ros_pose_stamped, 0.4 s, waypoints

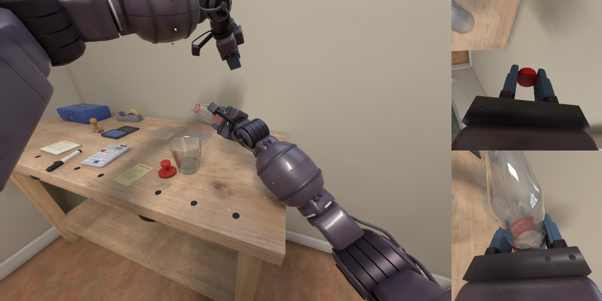R 813 224 162, 61 79 -2, 40 -29 87, 55. L 908 205 339, 69 -13 -72, 72 28 64, 31. Camera 316 30 338, 82 29 -50, 33 -94 0
right_pose: {position: {x: 0.8126, y: 0.2244, z: 0.1618}, orientation: {x: 0.396, y: 0.593, z: 0.699, w: 0.049}}
right_gripper: {position: 0.0546}
left_pose: {position: {x: 0.9080, y: 0.2049, z: 0.3394}, orientation: {x: 0.572, y: 0.728, z: 0.175, w: 0.334}}
left_gripper: {position: 0.0310}

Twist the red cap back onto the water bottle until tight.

right_pose: {position: {x: 0.8124, y: 0.2246, z: 0.1624}, orientation: {x: 0.395, y: 0.593, z: 0.700, w: 0.050}}
right_gripper: {position: 0.0491}
left_pose: {position: {x: 0.9078, y: 0.2051, z: 0.3395}, orientation: {x: 0.572, y: 0.728, z: 0.175, w: 0.334}}
left_gripper: {position: 0.0000}
